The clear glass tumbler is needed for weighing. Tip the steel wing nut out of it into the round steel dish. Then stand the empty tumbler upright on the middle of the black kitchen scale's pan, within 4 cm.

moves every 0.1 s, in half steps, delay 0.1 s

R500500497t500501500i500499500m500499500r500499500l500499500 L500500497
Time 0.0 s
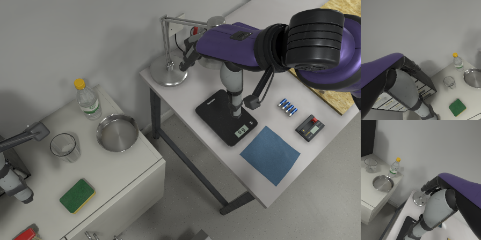C565 R532664355500600500435500576168t526482716i537682718m507683719r478684713l451681680e653659348 L417644297500600500565500424168t526518716i537318718m507317719r478315713l451319680e386641189

R488506497500494500500t500509501i500491501m500491500r500491500l500493504e490498503 L501498494
R469518494502486499500t500513501i500486501m500488500r500488500l500492504e489490506 L507498489e497498492
R446534487505478496500t500515501i500487500m500488500r500488500e468504508 L513498482r498493498e492490486
R430542479508472497500t500513500i500489500m500488500r500488500l501493503 L520496474r499497499e486486483
R421546471509470495500t500506500i500495500m500488500r500489500l500494503 L523496471r502505501e488488484
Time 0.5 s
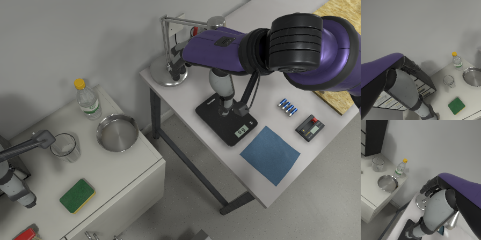C565 R524670353504600502426502567144t526497718i537666719m507670719r478670713l452668686e652657349 L419644294499600500565501424168t526518716i537318718m507317719r475306710l451319680e385639187

R417546466512470496500t500505500i500495500m500495500r500495500 L520498477r503508502e491490489
R417544464515470496500t500502500i500499500m500501500r500497500 L513496487r502508502e496494495
R419544460518470496500t500509501i500497501m500501500 L507496492
R420542457519472498500t500501500i500499500
R418540455519472498500t500506500i500496500m500497500r500499500
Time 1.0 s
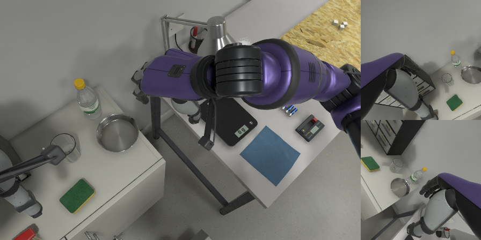C565 R502682346510598515411502545128t526507718i537660720m507663719r478661713l452663688e631663351 L422644290499600500565501424168t526519716i537318718m507317719r478315712l451319680e383636184

R419538452520472499500t500511500i500493500m500495500
R420538451520472499500t500497500i500501500m500498500 L502498499
R422540450522472498500e434520488
R422540450523472500500
R422538450522472503500
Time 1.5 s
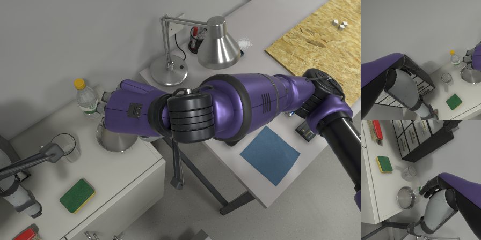C565 R478694335510592538402502519128t526505718i537659720m507660719r478661713l452663688e606667349 L422643290500600500565500424168t526519716i537318718m507317719r478316712l451319680e383635184

R425538447522474503500
R423538449524474504500
R423538449525474503500e446540474
R425538450527474504500e449542471
R425538450525474506500e456534474
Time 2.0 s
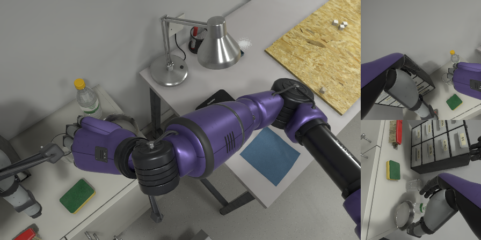C565 R457704324501580560400502498128t526505718i537660720m507660719r478661713l452663688e588673343 L422644290500600500565500424168t526519716i537318718m507317719r478316712l451319680e383635184

R423540451525476506500e460530476
R421538455526478507500e457522475
R420540457527478509500
R419538462529478510500
R426536472525482508500
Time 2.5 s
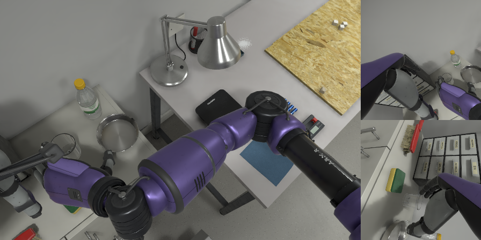C565 R436713315488564576401502483129t526505718i537660720m507660719r478661713l452663688e576677337 L422644290500600500565500424168t526519716i537318718m507317719r478316712l451319680e383635184

R438528483520488509500
R457516491513492507500
hold
hold
hold
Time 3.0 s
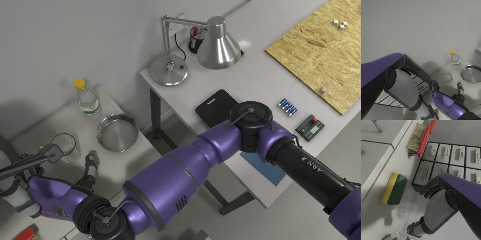C565 R424717313482552583402501478129t526505718i537660720m507660719r478661713l452663688e566681330 L422644290500600500565500424168t526519716i537318718m507317719r478316712l451319680e383635184

hold
hold
L503498498
L505496496
hold
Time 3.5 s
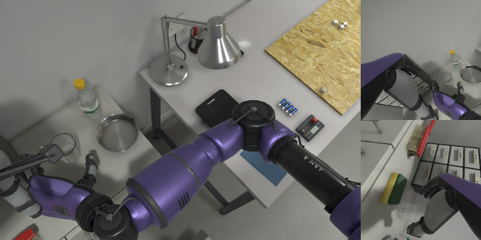C565 R424717313480553583403500476129t526505718i537660720m507660719r478661713l452663688e568682331 L422644290500600500565500424168t526519716i537318718m507317719r478316712l451319680e383635184

R500498497 L503496498
hold
hold
R497512515t500504500i500496500m500495500r500495500l500488503
R490528536t500511500i500489500m500488500r500488500l500481503e515504506
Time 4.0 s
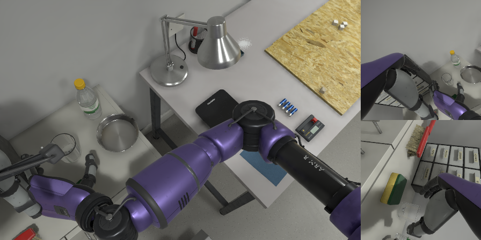C565 R424717313480553582403500476128t526505718i537660720m507660719r478660713l452663689e568682331 L422643290500600500565500424168t526519716i537318718m507317719r478316712l451319680e383635184

R488540553t500511500i500489500m500488500r500488500l500484501e519504508
R487538554t500510500i500489500m500488500r500488500l500490500e521508507
R491532546t500509500i500489500m500488500r500488500l500490500e519510505
R493526536t500509500i500489500m500488500r500488500l500488500e517508505
R496518527t500510500i500488500m500488500r500488500l500489500
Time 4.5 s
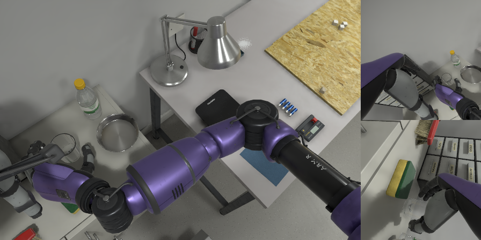C565 R421727326481553583403501477094t526521718i537641720m507640719r478640713l452637691e572683332 L422643290500600500565500424168t526519716i537318718m507317719r478316712l451319680e383635184

R497512518t500510500i500488500m500488500r500488500l500496500
R499504508t500510500i500488500m500488500r500489500l500496500
Rt500510500i500494500m500499500r500495500
R502498499t500500499i500499500m500499500r500495500l500496500
Rt501512498i500494499m500497499
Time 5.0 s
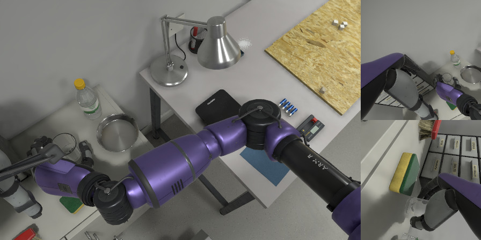C565 R420730329480553583403500476070t526531718i537628720m507628720r478625713l452627691e574683333 L423643290500600500565500424168t526519716i537318718m507317719r478316712l451319680e383635185

Rt502524495i500487497m500492497r500497499
Rt502534493i500483496m500490497r500496499
Rr500496499
Rt502534493i499482496m500489497l500498500
hold
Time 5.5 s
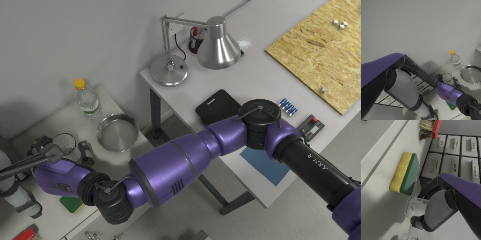C565 R420730329480553583403500476067t527533717i537626719m507626719r478623713l452626691e574683333 L422643290500600500565500424168t526519716i537318718m507317719r478316712l451319680e383635185

hold
Rm501489498
R502496496
hold
hold
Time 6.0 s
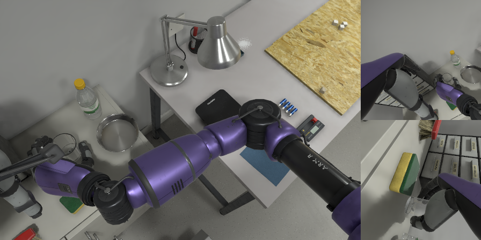C565 R420730329480553582403500476067t527533717i536626719m507626719r478623713l452624691e574683333 L422643290500600500565500424168t526519716i537318718m507317719r478316712l451319680e383635185

hold
R502484499498500501500
R503472498494500502500
R509460498488502504500
R516458500482502507500
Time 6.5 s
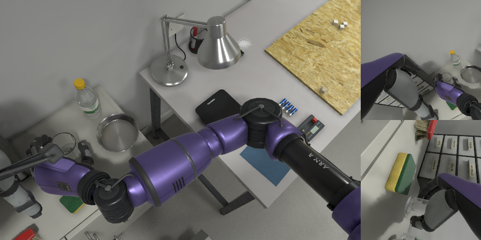C565 R420727329479555581403499476067t528533717i536626719m507626719r478623713l452624691e574683334 L422643290500600500565500424168t526519716i537318718m507317719r478316712l451319680e383635185

R524458504476504509500
R529460505470504511500e541492519
R533464507469504512500
R535468508470504511500
R533474507470504511500
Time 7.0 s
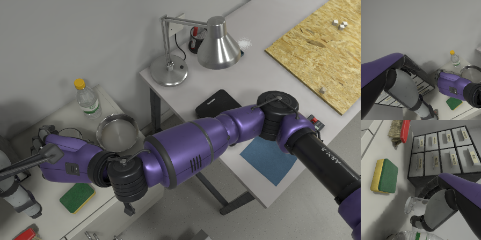C565 R428717329475573563403483481066t527533717i537626719m507625719r478622712l452624691e588680340 L423643290500600500565500424168t526519716i537318718m507317719r478316712l451319680e383635184

R535478508469506512500
R537480509469506512500
R537480509469506512500
R537482509469506512500t500533493i499481496m500490497r501497500
R537486509469504512500
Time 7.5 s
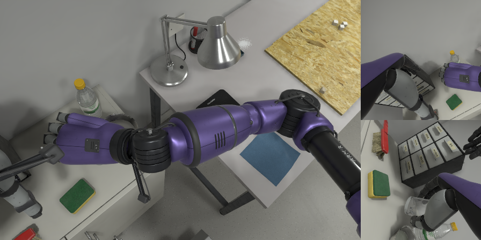C565 R436713330468585542405469491066t527533717i537626719m507625719r478621712l452624691e602683342 L423643290500600500565500424168t526519716i537318718m507317719r478316712l451319680e383635184

R540488509472504512500
R542488510472506512500e560510501
R543492506469506512500e560510498
R543494506469506512500e562514494
R541500506475506510500e552514492
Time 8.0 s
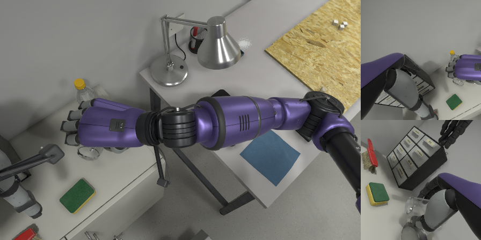C565 R446711330459589518410457505066t526533717i536626719m507625719r479621713l452624691e621685343 L422643290500600500565500424168t526519716i537318718m507317719r478316712l451319680e383635184

R537502504481506508500e539512492
R520500499e516508495
Re492504499
R500498497502502499500
R500498497
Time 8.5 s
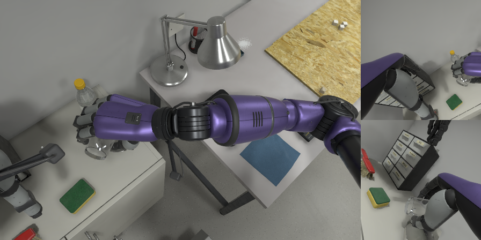C565 R451711331454588509413453513066t526533717i536626719m507625719r479621713l452624691e633688341 L422643290500600500565500424168t526519716i537318718m507317719r478316712l451319680e383635184

hold
R502496499499500498500
R504500502488500504500
R506502508477502510500
R510506513471504515500r500496499
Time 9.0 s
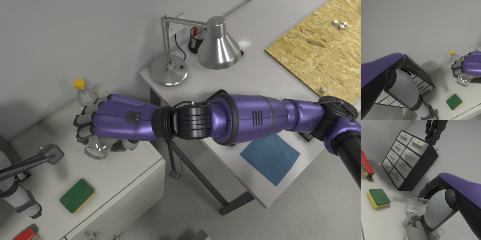C565 R451712331452588502414452518066t526533717i536626719m507625719r479621713l452624691e635689340 L422643290500600500565500424168t526519716i537318718m507317719r478316712l451319680e383635184

R509504511468506518500
R510506510468506518500
R510506510468506518500
R510508513468506518500e519518485
R509508511468506518500e513516487
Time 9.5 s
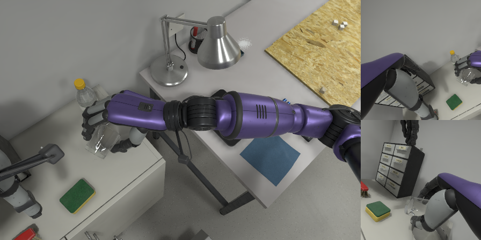C565 R452713333439577481422448535066t526533717i536626719m507625719r478621713l452624691e644693336 L422643290500600500565500424168t526519716i537318718m507317719r478316712l451319680e383635184

R507508509468506518500e510518487
R509510508470506516500e507516489
R509510508470506516500e505510493
R509508505470506516500e500498500
R507506502474506516500
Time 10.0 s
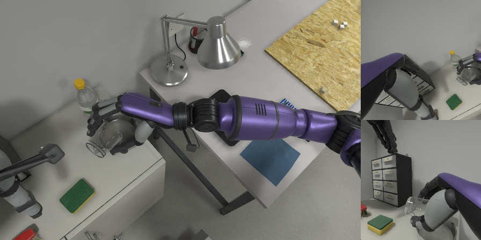C565 R454715335426555462434449555066t526533717i536626719m507625719r478621713l452624691e652696332 L422643290500600500565500424168t526519716i537318718m507317719r478316712l451319680e383635184

R504504499480504511500
R503502498491502505500
R502496499497502500500
R501496494
hold
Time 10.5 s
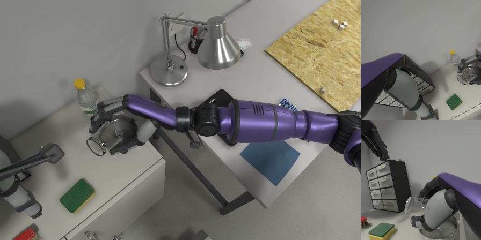C565 R454715336422546458438451561066t526533717i536626719m507625719r478621713l452624691e653696332 L422644290500600500565500424168t526519716i537318718m507317719r478316712l451319680e383635184

hold
hold
R523482484509498495500
R548468477518496491500
R567460478527494486500
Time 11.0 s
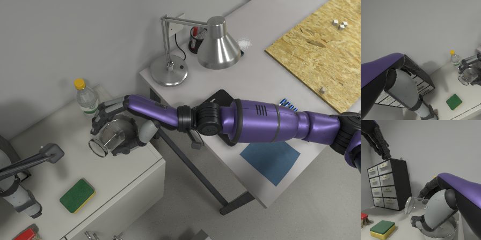C565 R457714335424551460436450558066t526533717i536626719m507625719r478621713l452624691e654696331 L422644290500600500565500424168t526519716i537318718m507317719r478316712l451319680e383635184

R571466474530492484500
R571470480530490484500t503534493
R572478481529486482500
R574482490530484484500
R574486497530486484500
